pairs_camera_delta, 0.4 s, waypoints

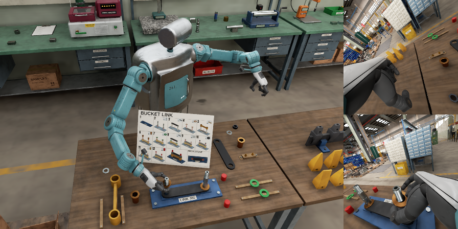R -22 329 1205, 82 29 50, 25 60 -76, 36, tips 16 12 115, 15 82 116, 6 44 73. L 527 -127 1540, -2 79 62, -61 -50 62, 33, tips 15 -14 109, 15 -80 110, 7 -44 74. Base. Camera 1118, 2 -79 -62

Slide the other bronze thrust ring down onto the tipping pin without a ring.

R: position x=+2 y=+6 z=+5 rotation rx=+0.3 ry=+0.7 rz=-1.0 grip=+2 thumb thumb_x=+0 thumb_y=-1 thumb_z=-1 index index_x=+0 index_y=+1 index_z=-1 middle middle_x=+0 middle_y=+0 middle_z=+1 | L: position x=+0 y=+0 z=+0 thumb thumb_x=+0 thumb_y=+0 thumb_z=+0 index index_x=+0 index_y=+0 index_z=+0 middle middle_x=+0 middle_y=+0 middle_z=+0 | base forward=+0 left=+0 turn_left=+0.0
